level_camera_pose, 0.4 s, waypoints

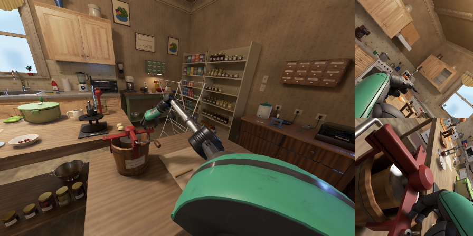R -151 327 684, -14 92 36, -93 0 -36, 46, tips 15 16 124, 24 77 125, 7 77 126, -10 40 66, -22 39 60. L -561 140 -64, -45 -9 89, 85 25 46, 96, tips 15 12 123, 21 -106 124, 4 -106 125, -13 -107 122, -28 -104 102. Base. Head -60 18. Camera 1385, 2 35 94, 100 -7 0
R462582421486592536407500464046t500500500i500500500m500500500r500500500l500500500 L360535234455491589585525546096t500500500i500500500m500500500r500500500l500500500 B500500500 E500500

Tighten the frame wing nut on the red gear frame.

R463581421487592536406500466027t500511500i500489500m500488500 E501500
